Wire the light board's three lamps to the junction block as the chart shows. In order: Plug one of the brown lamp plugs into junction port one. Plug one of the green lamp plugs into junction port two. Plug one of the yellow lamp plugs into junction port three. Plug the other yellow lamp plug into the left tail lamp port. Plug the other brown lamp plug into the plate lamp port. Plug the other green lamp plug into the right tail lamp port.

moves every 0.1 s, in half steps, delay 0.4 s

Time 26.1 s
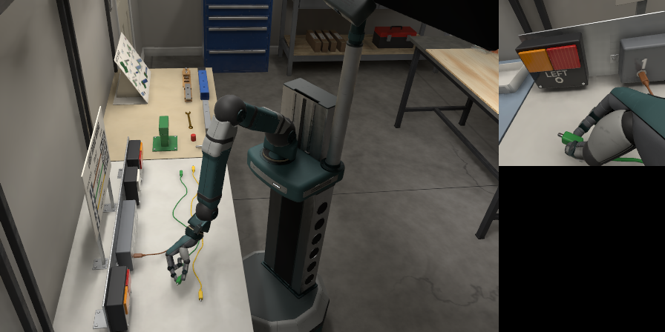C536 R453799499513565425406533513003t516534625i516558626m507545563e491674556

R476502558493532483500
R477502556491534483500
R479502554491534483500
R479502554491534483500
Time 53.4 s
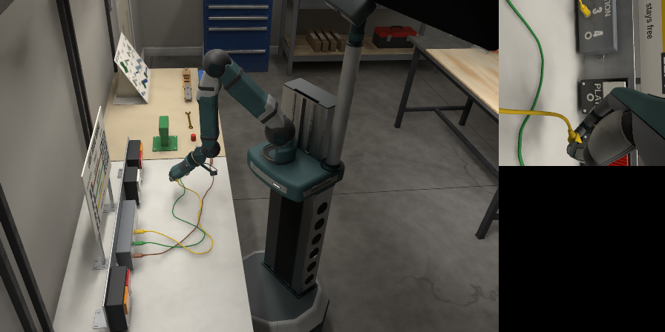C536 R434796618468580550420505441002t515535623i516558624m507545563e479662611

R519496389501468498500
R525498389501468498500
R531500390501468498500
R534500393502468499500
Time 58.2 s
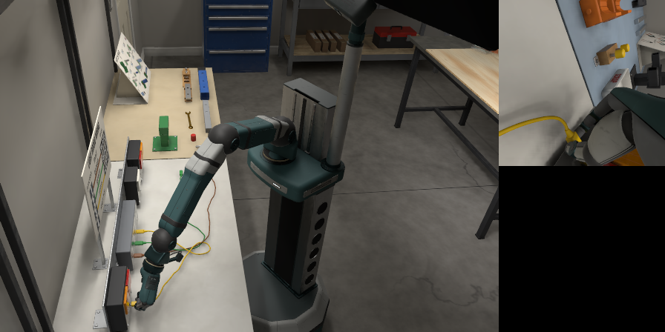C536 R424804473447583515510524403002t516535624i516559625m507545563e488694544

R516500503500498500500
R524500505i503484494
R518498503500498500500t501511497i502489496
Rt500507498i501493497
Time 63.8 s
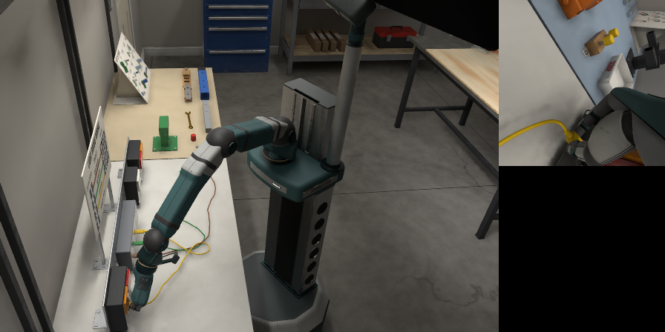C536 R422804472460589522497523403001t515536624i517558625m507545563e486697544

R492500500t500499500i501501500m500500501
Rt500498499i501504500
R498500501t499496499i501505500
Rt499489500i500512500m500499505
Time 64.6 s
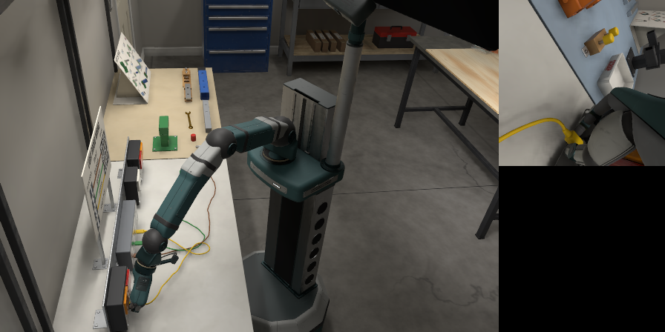C536 R422804472460589522497523403011t515529624i517565625m507545564e486698544

R513480498m499501507
R528460496500496500500m499501506
R555448504500494500500m500500501
R574444518498494499500
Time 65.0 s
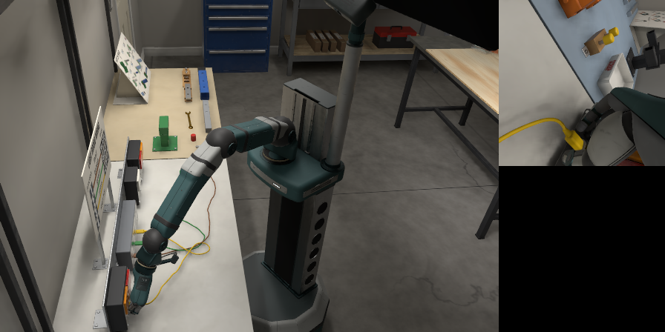C536 R422804472460589522497523403019t515523624i516571625m506544574e486698544

R574450545m501500497
R562462571498502499500
R543478592496508499500m500500498
R525490604498512499500m500499498
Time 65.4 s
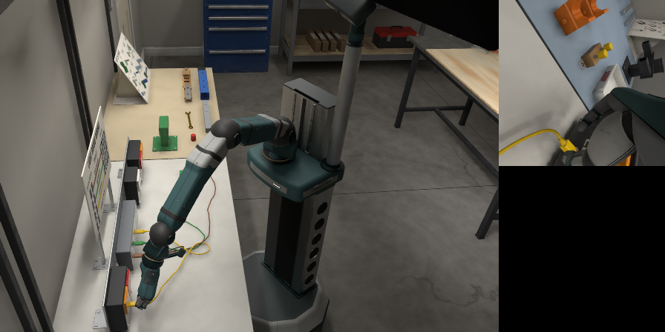C536 R432794473459589519501522402020t515522624i516571625m506544578e492685546

R515498609499512498500
R511502610498514499500
R510502612498516499500
R509500614498516499500
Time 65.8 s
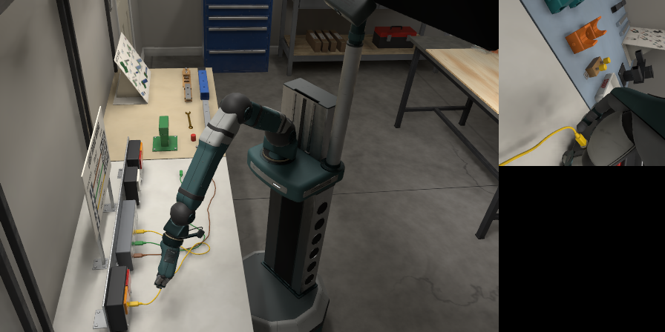C536 R442788491459589518497519402020t515523624i516571625m506544575e497669556

R508500611500518500500
R508500611500518500500
R508500611498520499500
R508500611498520499500
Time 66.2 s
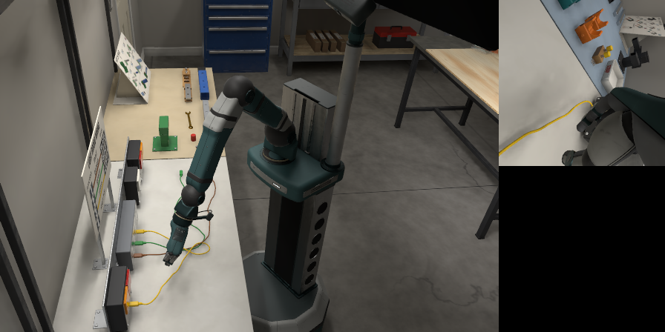C536 R446788514461590521486517402019t515523624i516571625m506543574e498660566

R508502611500522500500
R506502612500524500500
R497500612498526501500
R487500611498530501500
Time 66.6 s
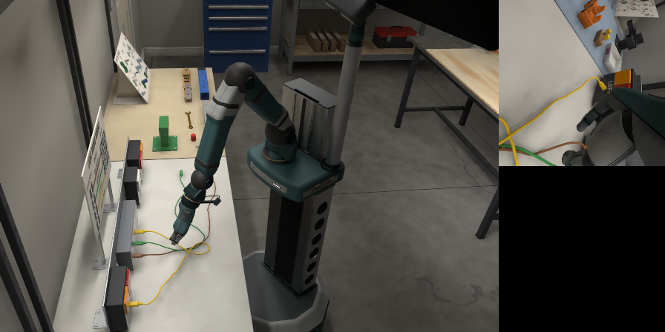C536 R449788537465590524473515405019t515523624i516571625m506543574e499654575

R473500611500532500500
R461500609500534500500
R455500608499534502500
R459500609499534502500
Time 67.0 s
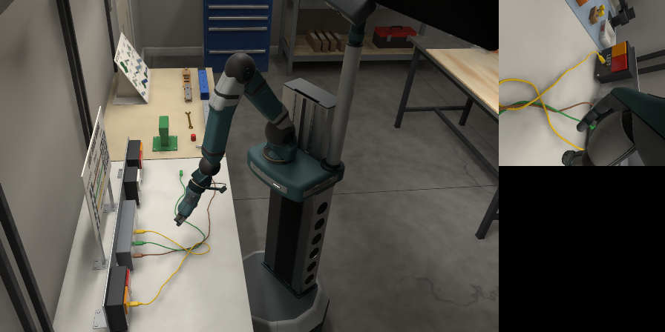C536 R450788560469591529455513412019t515523624i516571625m506543574e498651584

R464500612499536502500
R469500616499536502500
R477500616499534502500
R484500616499534502500
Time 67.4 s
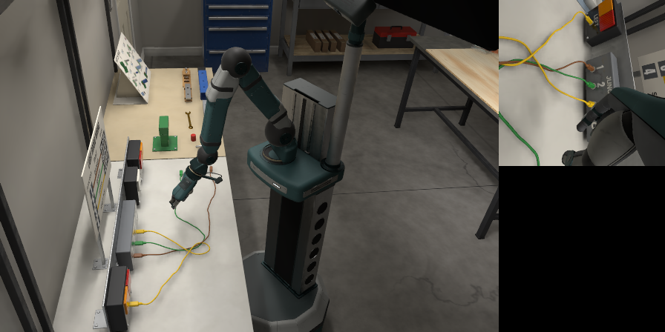C536 R443788581477591534435512425019t515523624i516571625m506543574e494651594

R492500617499534502500
R496500618501534502500
R504500618501534502500
R510500618501534502500
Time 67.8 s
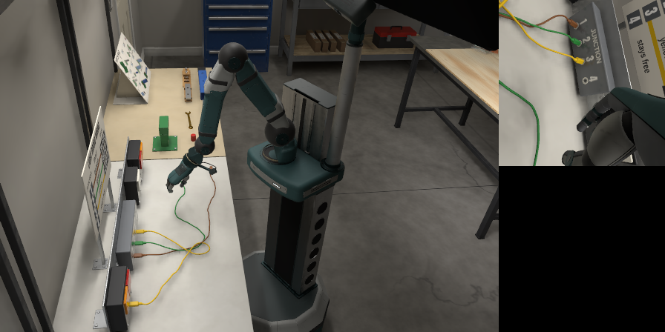C536 R439788604485591538418510444019t515523624i516571625m506543574e492651605

R519502617501534502500
R526502614499534502500
R533506612499534502500
R540510610501534502500
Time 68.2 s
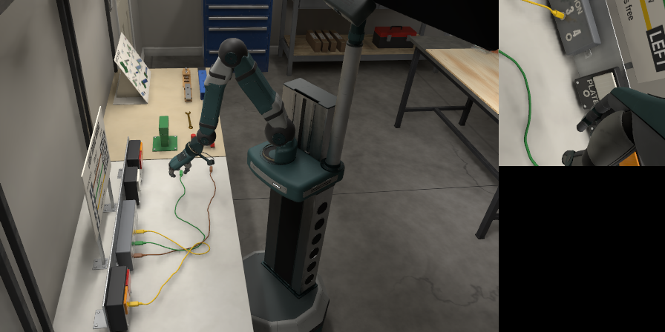C536 R440788627493592540406508466019t515523624i516571625m506543574e492652615

R548520604501532502500
R555532594501532502500
R563548575501528502500
R565560555501524502500
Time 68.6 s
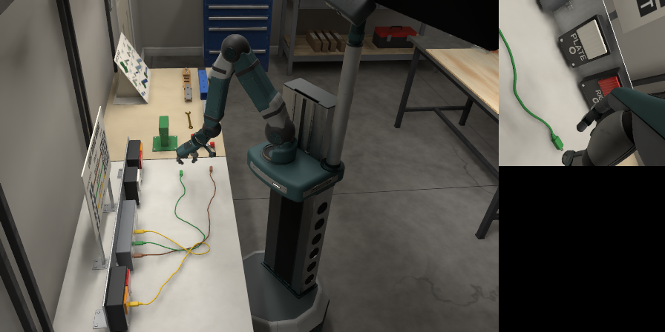C536 R447790649502592540401506490019t515523624i516571625m506543574e494653626

R553556539501518502500
R536544526500514500500
R521524515
hold
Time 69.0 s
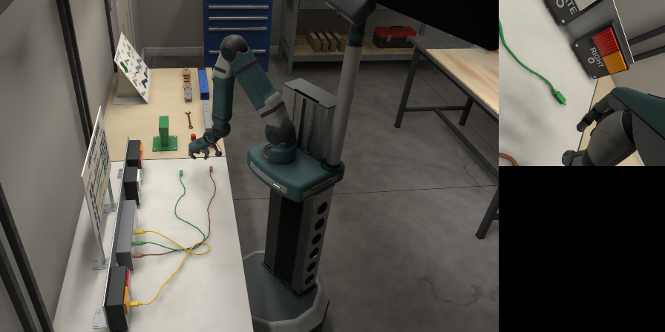C536 R460799664508592538401504511019t515523624i516571625m506543574e491660640

R501500502502500501500
hold
hold
R512514489498502499500t500504500i499496500
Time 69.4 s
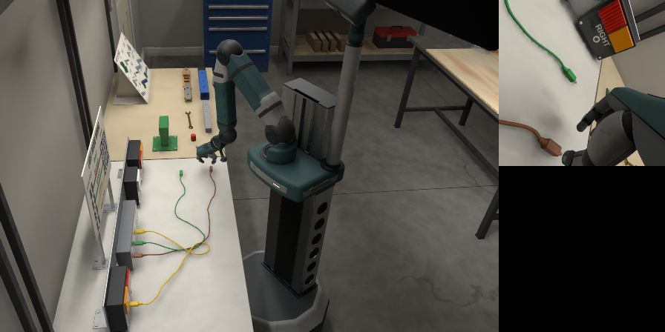C536 R465805667510592538402504517019t515523624i516571625m506543574e488666646

R523528480494506500500t501503500i500497500
R520534483t501504500i500497500
R511534491t500503499i500496499
R504522495t500501500i500499500
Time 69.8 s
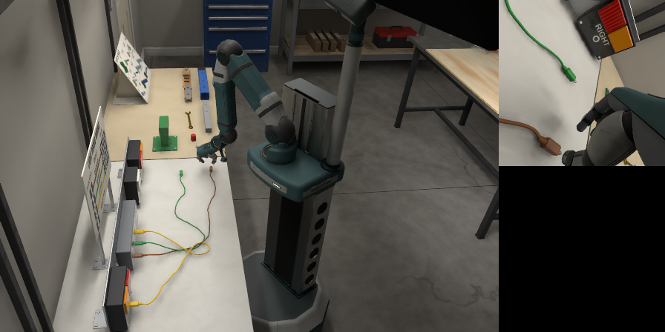C536 R465806667510592538402504518018t515523624i515570625m506543574e487667647

R501508498t500503499i500496499
Rt500507499i501492499m500500497
hold
Rt500509498i501491498m500500497
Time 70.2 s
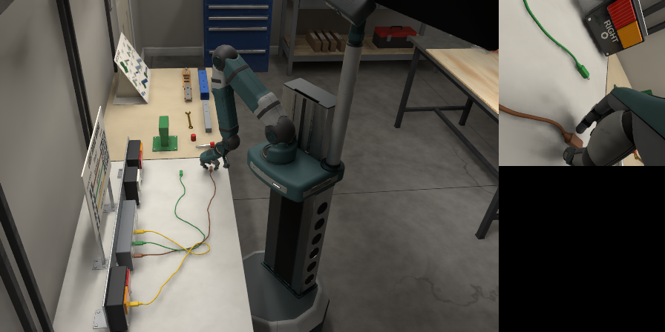C536 R468812664511593535402504520012t515527624i515566625m506543574e483673650

Rt501506499m500500497
Rt501507499i501494498m500500497
Rt500502500i500497499m500500497
Rt500501500i500499500m500500497
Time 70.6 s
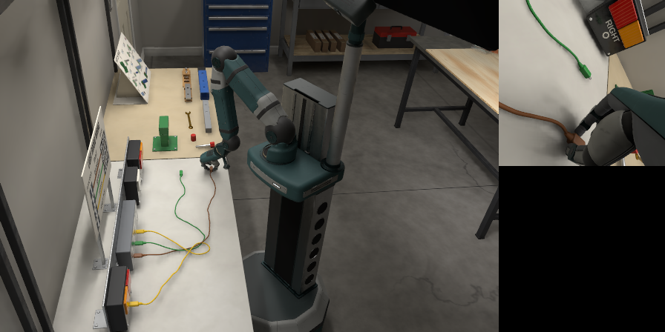C536 R468812664511593535402504520003t515533623i516559624m507543571e483673650

Rm500500497
Rt500502500i500497500m500501498
hold
R498496501t500504499i501495499m500501499
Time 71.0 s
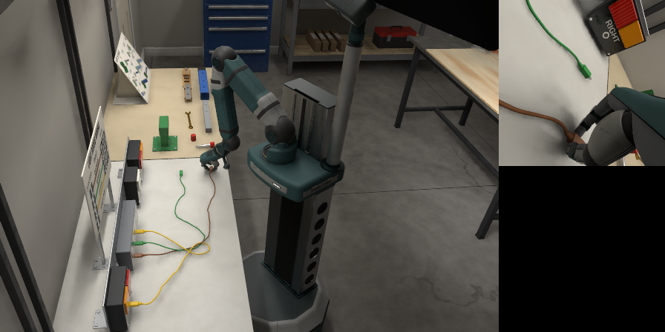C536 R468812664511593535402504520003t516533623i516559624m507543567e483673650

R491478508501498498500t500505498m500501499
R481458513501494496500t500507498i501494498m500501498
R475444507505484491500
R470442497508472486500t500506499i501493498
R466460481509466484500
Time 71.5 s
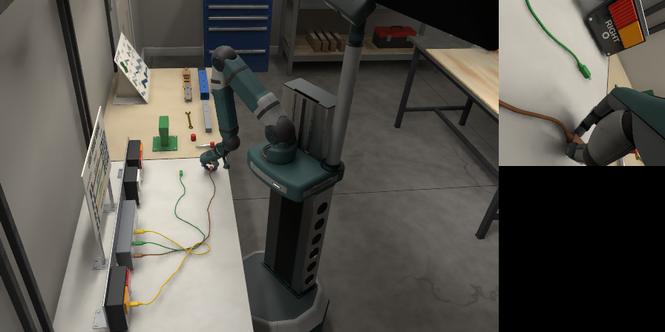C536 R468812664511593535402504519004t515533624i516559625m507544565e485671649

R464480466508464486500m500500499
R466492452508464488500
R469498445507464490500
R472500441507462490500t500508498i501492498
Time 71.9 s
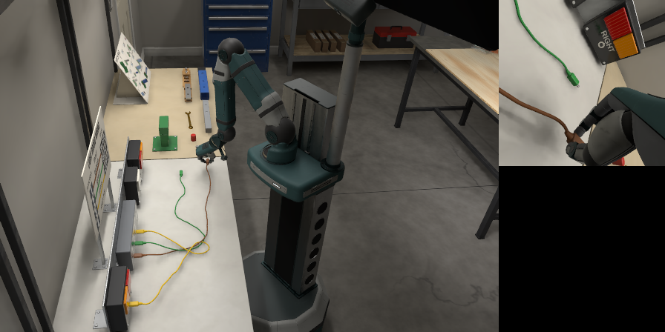C536 R462800665512590541401511505003t515534624i516559625m507545563e491660640

R474502442507462490500
R474502442507464490500t501506498i501493498
R474502442507464490500
R473502444509462490500
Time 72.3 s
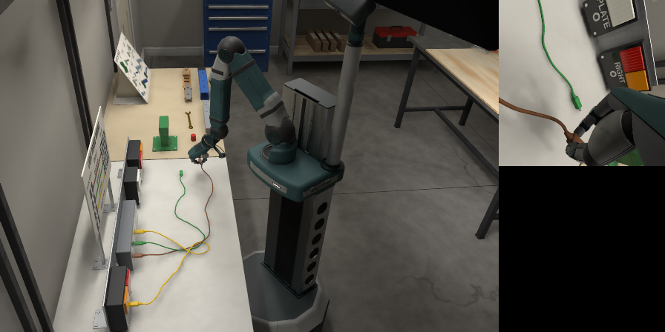C536 R455799656508586550404521480003t515534624i516559625m507545563e488658632

R471502443509462492500
R469500445509464492500
R466500446509464492500
R464500445509462492500
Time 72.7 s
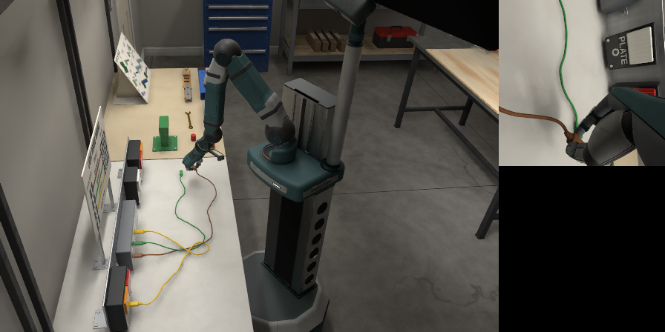C536 R450799645500583556415530456003t516534624i516559625m507545562e486658625

R464502445509462490500t500507498i501492497
R462502445509464492500t500509498i501490497
R462502445509464492500t501511497i502489496
R461502444511462493500t501513496i502487495
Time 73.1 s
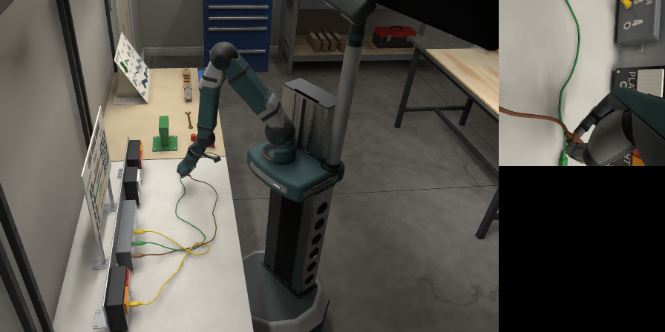C536 R443799634489579560432539437003t516534624i516559625m507545562e483658618

R458502445511462493500t501515495i503485494
R455504449511464493500t501516495i502484494
R450506451511464493500i503484494
R439512459512464493500
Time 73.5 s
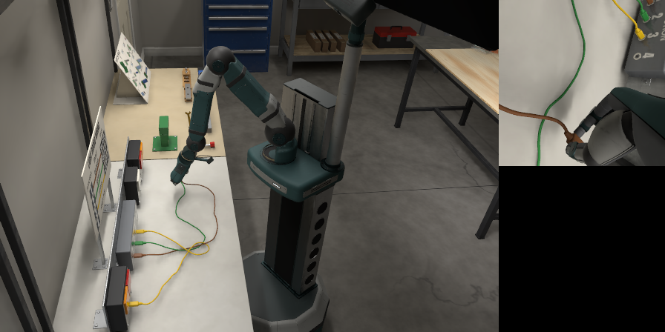C536 R434799623477576561454547425003t515534624i516558625m507545562e481660611

R432518469512466493500
R441518480510472495500
R455514489507482496500
R477508493502490499500
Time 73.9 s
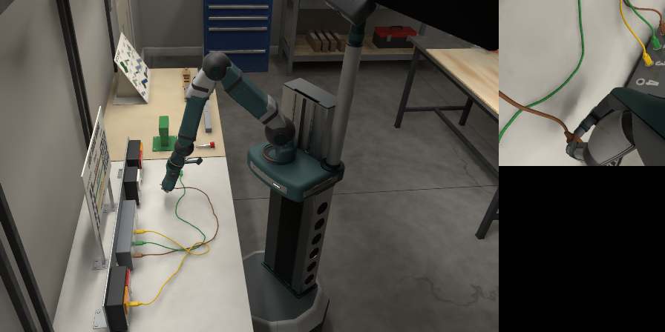C536 R423800614465572559479556420002t515535624i516558625m507545562e476664606

R490502497
Rt501510497i501489496
R500500500500500500500t500505499i500493498
R498500499
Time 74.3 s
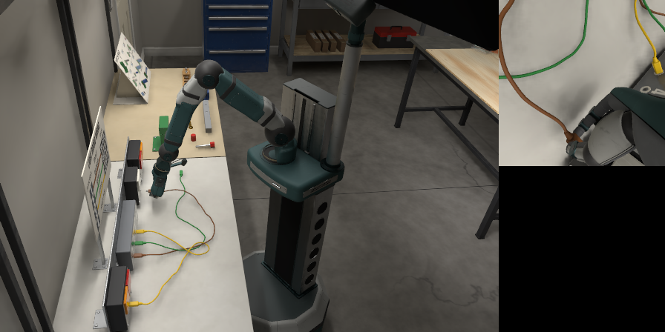C536 R411804610457570557495561421002t515535624i517558625m507545562e471669604

R488498498499500496500t501506498
R478496497500500492500
R476496497
R482498499
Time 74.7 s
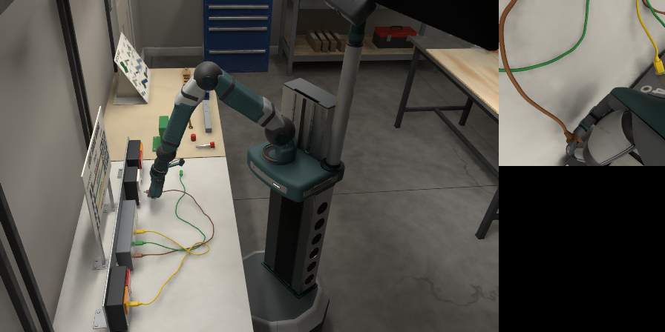C536 R411804610457570557496562421003t515534624i516559625m507545562e471669604

R486500498
R488500498t499507498i501492497
R488500498500500500500t498509497i501491496
Rt499511497i502489496
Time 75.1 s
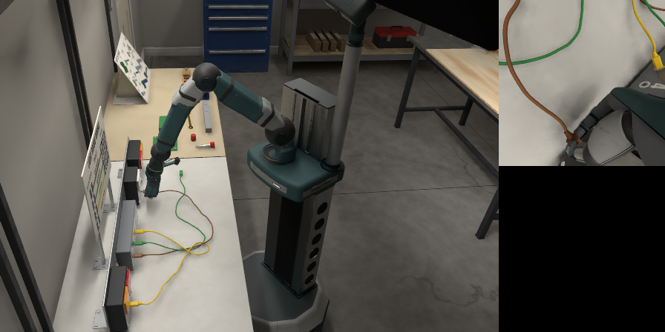C536 R407803609459571557498562421003t516534624i516559625m507545562e470671604

Rt499513496i502488496
Rt500515495i503486495
Rt500516494i503484494
R504500501500496500500
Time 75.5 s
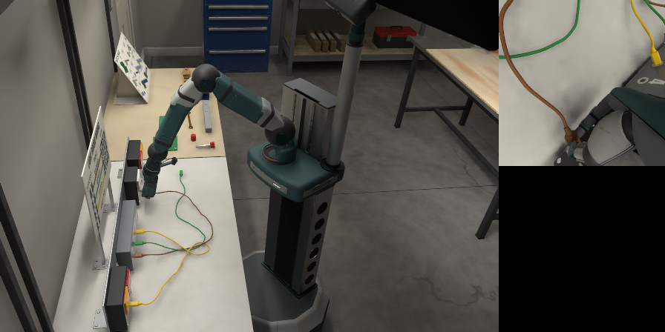C536 R405803609460572557499562421002t516534624i516558625m507545562e469672604

R512500502502494499500
R512500502503490497500t500513496i501487495
R506500502503488497500t500507498i500492497
R504502501503488497500t500505499i500494498
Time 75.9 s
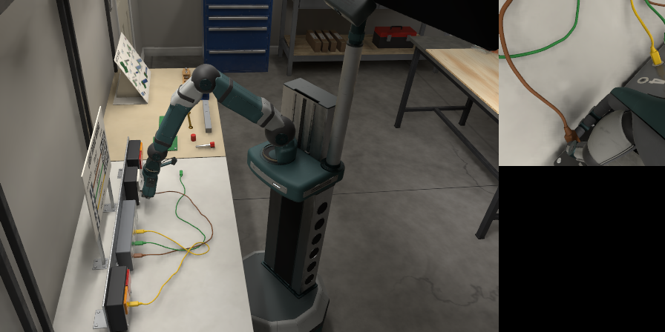C536 R405803609459571557499562422002t517535624i517558625m507545562e470672604

R504502501504488495500
R502500501504488495500
R502500501503488497500t501507498
R502502501503488497500
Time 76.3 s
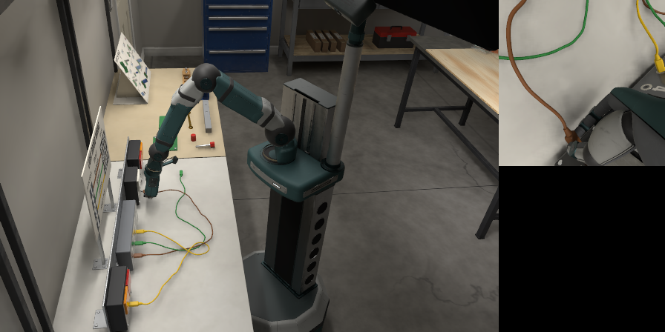C536 R407803609457571556506564423002t515534624i516558625m507545562e470671604

R502502501503490497500
hold
hold
R496500499498504499500
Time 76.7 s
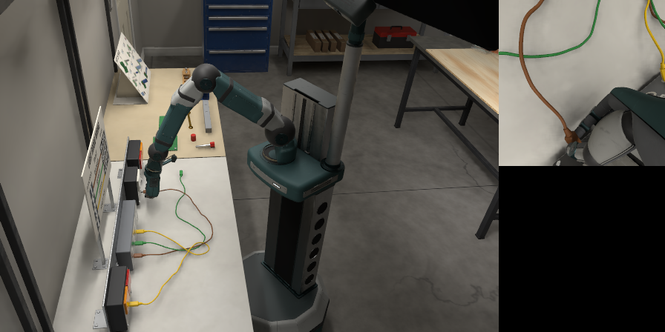C536 R407804609454570554514566426003t515534624i516559625m507545562e470671604

R494500498498510501500
R492500500498510501500
R490498499498506499500
R488498498498504499500
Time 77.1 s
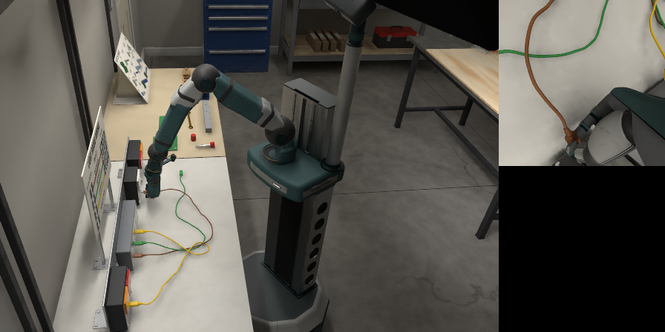C536 R407804609453571553517566427003t515534624i516559625m507545562e470672604

R488500498
R490500499t500507498i501493498
Rt500509497i501491497
Rt500511496i502489496
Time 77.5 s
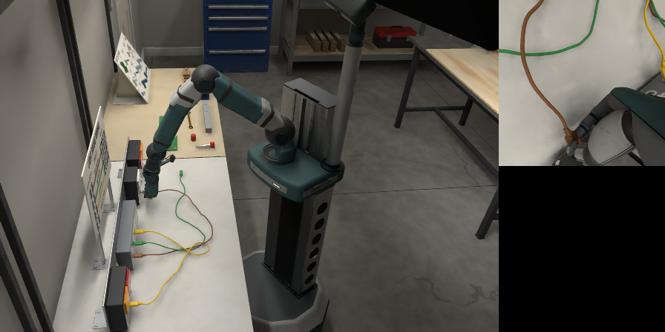C536 R405804609456571555513565425003t515534624i516559625m507545562e469673603

Rt500513496i502487495
Rt501517494i503483493
R496500499499502502500t502526489i505474488m500500501
R494500498499506502500t502527488i505473487
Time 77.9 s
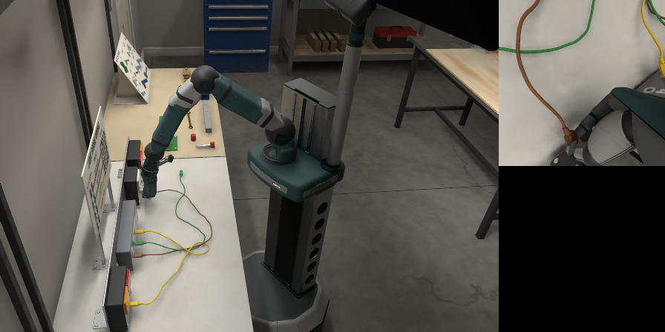C536 R405804609457572555513565425002t516534624i516559625m507545562e469673603

R485498500t502528488
R479498500499502502500
R473498500m500500499
R468496501
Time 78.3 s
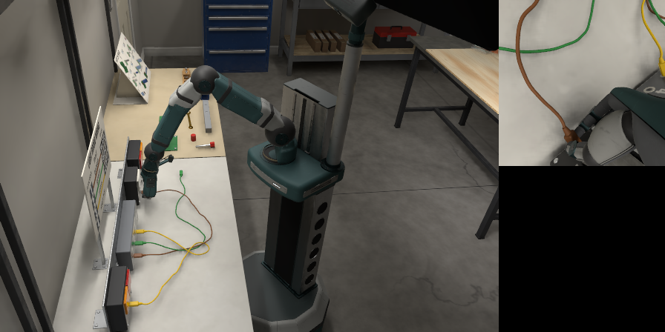C536 R405804609457572555511565425001t516535624i516558625m507545563e469673603

R474498503
hold
hold
R487498502
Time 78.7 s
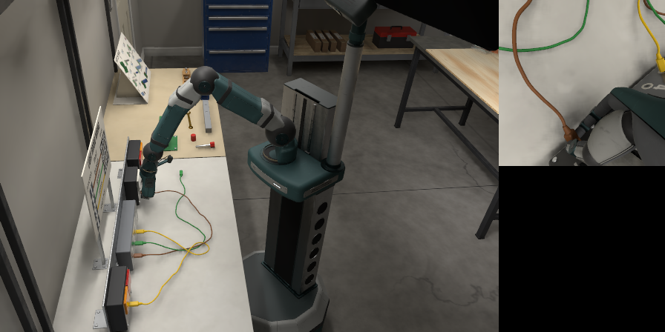C536 R403804609458572555510564424001t517536624i516558625m507545563e468674603

R493500502499502504500
R499500502
R504500501499502502500
hold
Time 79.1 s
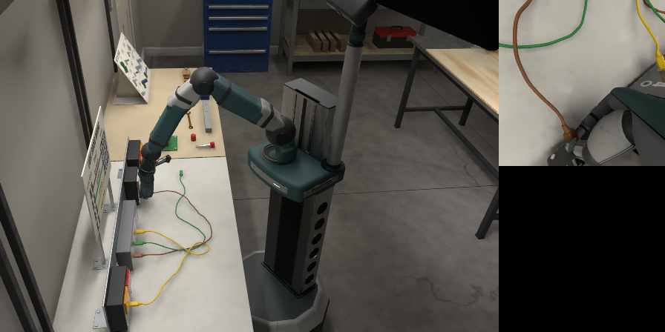C536 R402804609458572555511564424001t519536623i516558625m507545562e468674603

R502500501t502524489i505475488
Rt501517494i503482493
Rt501511496i502488495
Ri502488496
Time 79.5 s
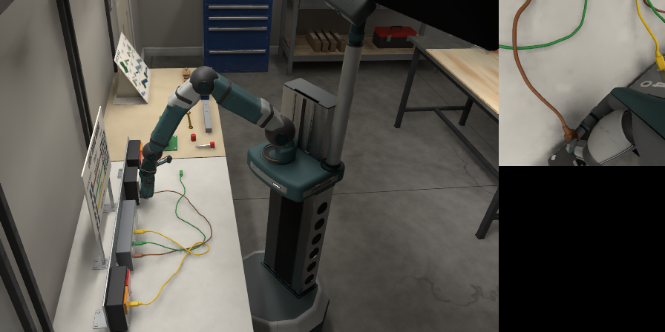C536 R403804609458572555509564424001t517536624i516558625m507545562e468673603

hold
R500500500
R496500499
R494500498t501506498i501493498
R492500500t499500500i500501500
R494500500t499498500i499503500
R496500501500500500500t499496500i499505500
R500500500t499490500i500510500m500500502
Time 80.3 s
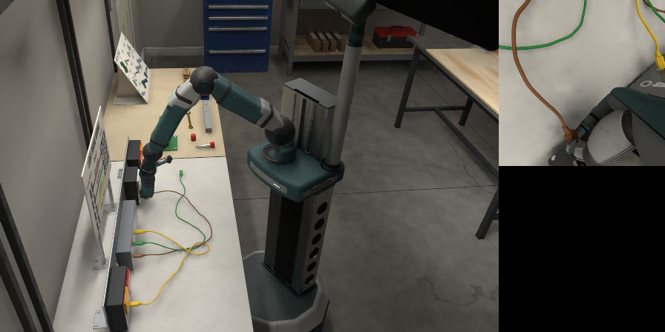C536 R403804609458572555509564424002t517535624i516559625m507545562e468674603

Rt499491500i500509500m500499507
Ri500506500m500499505
Rt499497500m499500506
Rm499500506
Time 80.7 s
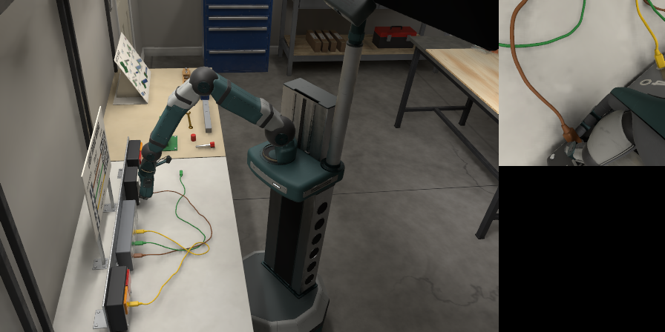C536 R402804609458572555509564424007t517532624i515563625m507545562e468674603

R508490494
R523474486m500499503
R537462488497506503500m500500502
R546458501493520510500
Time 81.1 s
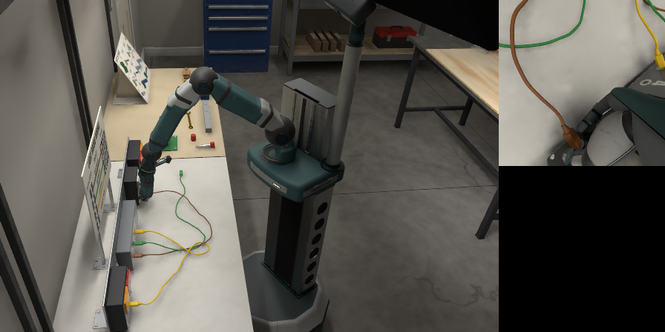C536 R402804609458572555509564424019t516524624i515570625m506544569e468674603

R548462513490530514500
R548466521488534513500
R542474525488534511500
R534482531488534511500
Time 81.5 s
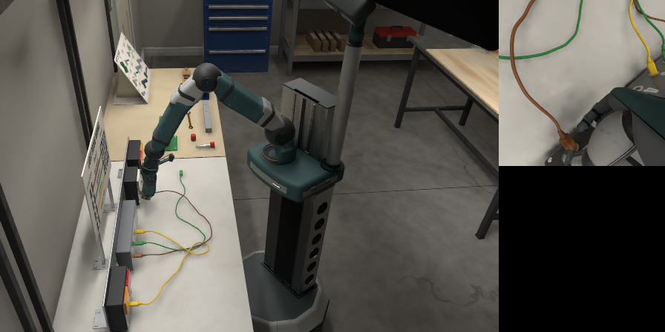C536 R408798607459572556505563422019t516523624i515571625m506543574e474666603

R529492536488536511500
R523498540488536513500
R520504544488534513500
R520508546488534511500
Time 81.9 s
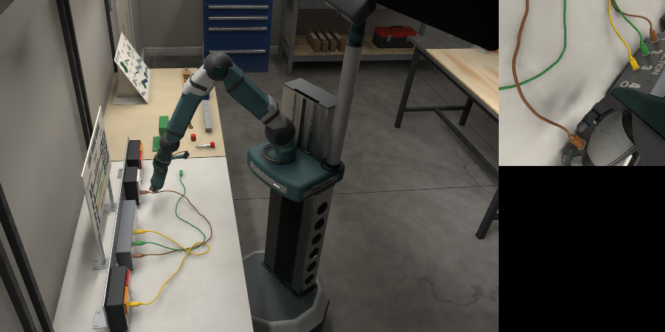C536 R418792611466573559479555419019t516523624i515571625m506544574e482659605

R517512547488534511500
R515514548488534513500
R514516550488534513500
R514516550488534513500
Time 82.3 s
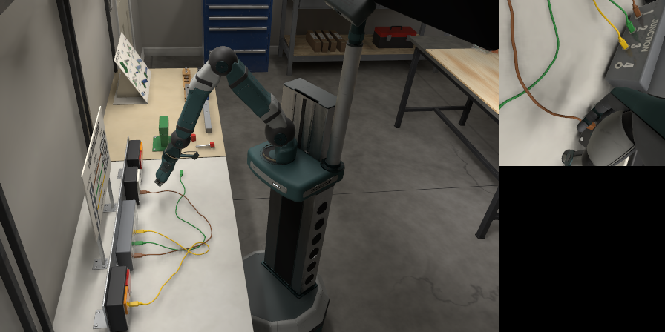C536 R423792619474576560454545424019t516523624i515571625m506544574e484657610

R514516550488534513500
R514516550488534513500
R514518550488534513500
R514518550487534515500
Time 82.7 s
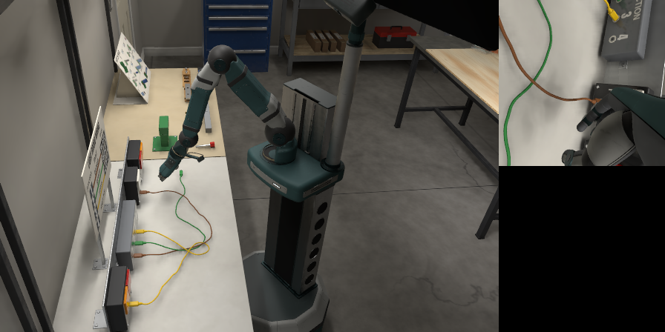C536 R426795629483579559432533435019t516523624i515571625m506544574e482659616

R516518551489534515500
R516518551489532515500
R515518548489532515500
R515518548488532517500
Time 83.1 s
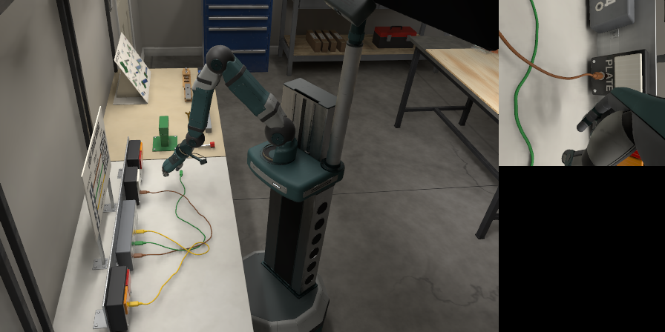C536 R430799639489583555414520452019t516523624i515571625m506544574e480662622

R514516544490528514500
R510512535493522510500
R506508521496512507500
R503504509
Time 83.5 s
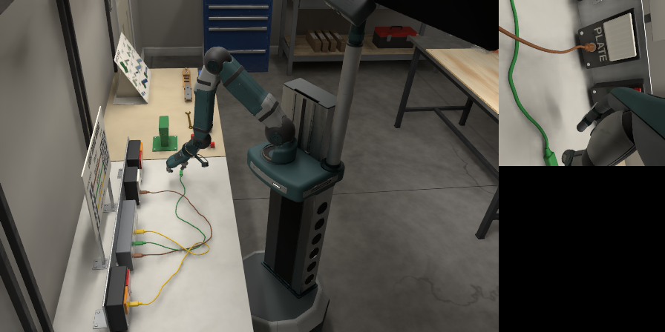C536 R433803649492587549404506473019t516523624i515571625m506544574e477667630

hold
R501498502500500500500
hold
R500508500t500503500i500496500
